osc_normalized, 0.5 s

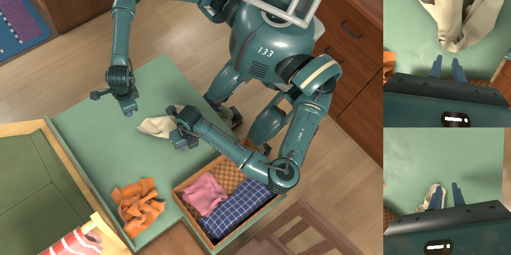R 518 -128 88, -1 0 -100, -18 -98 0, 24. L 424 85 55, -1 0 -100, -99 17 1, 25. Base. Camera 734 437 1212, -28 -31 -91, -79 61 4

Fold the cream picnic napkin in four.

[0.000, 0.000, 0.000, 0.000, 0.000, 0.000, 0.56, -0.018, -0.053, -0.027, 0.000, 0.001, 0.083, 0.55, 0.000, 0.000, 0.000]
